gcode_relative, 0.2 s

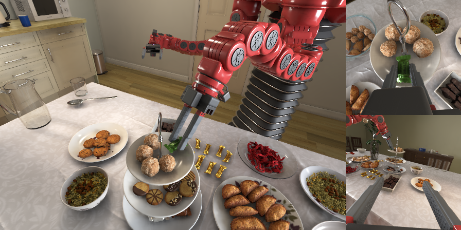R 653 -167 982, 31 95 -7, 95 -31 3, 80. L 746 465 979, 51 19 -84, 32 -95 -2, 24. Camera 873 760 1298, -28 -75 -59, -94 34 3

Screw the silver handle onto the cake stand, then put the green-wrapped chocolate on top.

T2 G91 G1 X2.4 Y1.2 Z-7.6 A0.0 B0.0 C0.0 S22.7
